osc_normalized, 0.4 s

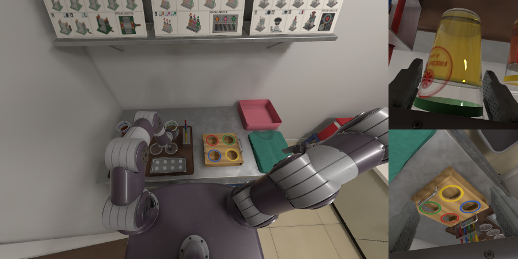R 262 -471 307, 19 31 -93, -85 53 1, 94. L 586 141 136, 79 -8 -61, 10 99 1, 77. Base. Camera 16 -5 927, 59 -2 -81, -4 -100 0

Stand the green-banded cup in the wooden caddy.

[0.000, 0.000, 0.000, 0.000, 0.000, 0.000, -1.00, -0.468, -0.178, 0.228, -0.008, 0.005, -0.157, -0.55, 0.000, 0.000, 0.000]
